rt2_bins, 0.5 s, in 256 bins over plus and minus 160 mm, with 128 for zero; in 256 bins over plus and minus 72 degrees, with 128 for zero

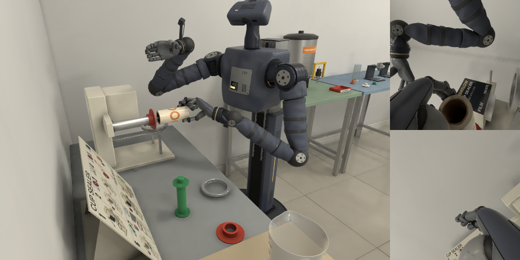R 480 -69 521, 53 85 -1, 85 -53 -2, 96, tips 15 -12 123, 21 106 124, 4 106 125, -13 107 122, -28 104 102. L 407 -66 242, 80 -52 -29, 19 68 -71, 50, tips 14 -15 124, 23 -79 125, 6 -80 126, -10 -43 56, -22 -42 51. Base. Camera 1046 812 634, -57 -72 -40, -77 63 -2

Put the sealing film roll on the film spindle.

0 128 128 128 128 128 128 0 128 128 128 128 128 128 128 128 128 128 128 128 128 128 128 169 117 128 128 128 129 163 128 128 128 128 128 128 128 128 128 128 128 128 128 128 128 128 128 128
